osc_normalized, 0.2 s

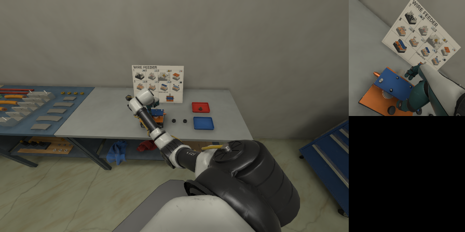R 578 -333 115, -1 0 -100, 71 -70 -1, 66, tips 15 6 125, 24 88 126, 7 87 126, -10 40 59, -22 40 53. Base. Head -43 47. Camera 52 -57 675, 50 -46 -73, -68 -74 0

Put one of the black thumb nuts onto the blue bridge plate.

[-0.100, -0.095, 0.049, 0.002, -0.002, 0.085, -0.37, 0.000, 0.008, 0.000, 0.000, 0.000, 0.000, 0.000, 0.000, 0.000, 0.000, 0.001, 0.009, 0.004, -0.009, 0.013, 0.000, 0.000, 0.000, 0.000, 0.000]
